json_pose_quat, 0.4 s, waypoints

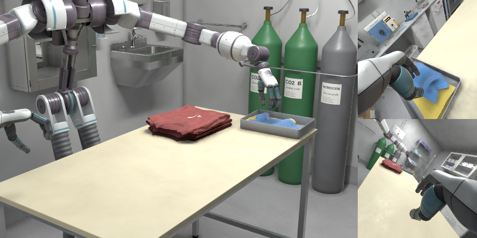R 577 -609 183, 18 47 -87, 30 81 50, 60, tips 21 18 153, 30 98 155, 6 98 155. L 774 539 118, 1 1 -100, -93 36 0, 44, tips 21 -26 153, 30 -90 155, 5 -90 154. Base. Camera 2035 -1506 764, -64 71 -29, 74 67 0
{"right": {"position": [0.577, -0.609, 0.183], "rotation": [0.047, 0.170, 0.951, 0.253], "gripper": 0.060, "thumb": [0.021, 0.018, 0.153], "index": [0.030, 0.098, 0.155], "middle": [0.006, 0.098, 0.155]}, "left": {"position": [0.774, 0.539, 0.118], "rotation": [0.004, -0.567, 0.823, 0.001], "gripper": 0.044, "thumb": [0.021, -0.026, 0.153], "index": [0.030, -0.090, 0.155], "middle": [0.005, -0.090, 0.154]}, "base": [0.000, 0.000, 0.000]}

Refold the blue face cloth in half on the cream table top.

{"right": {"middle": [0.006, 0.098, 0.154]}, "left": {"position": [0.782, 0.519, 0.112], "rotation": [0.002, -0.738, 0.675, 0.004]}}
